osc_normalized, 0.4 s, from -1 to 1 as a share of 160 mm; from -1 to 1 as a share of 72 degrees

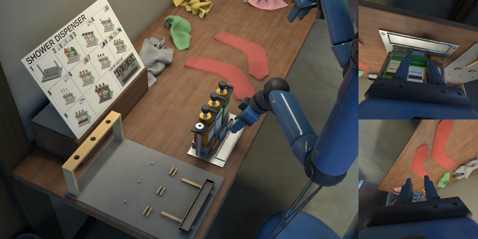R 347 -436 1121, 33 -28 -90, 64 77 0, 32. L 398 -52 894, 47 0 -88, 0 100 0, 43. Base. Camera 137 928 1910, 31 -63 -71, -89 -45 1

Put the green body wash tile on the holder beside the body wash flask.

[0.000, 0.000, 0.000, 0.000, 0.000, 0.000, 0.33, 0.211, -0.360, -0.116, 0.000, 0.000, 0.000, 0.30, 0.000, 0.000, 0.000]
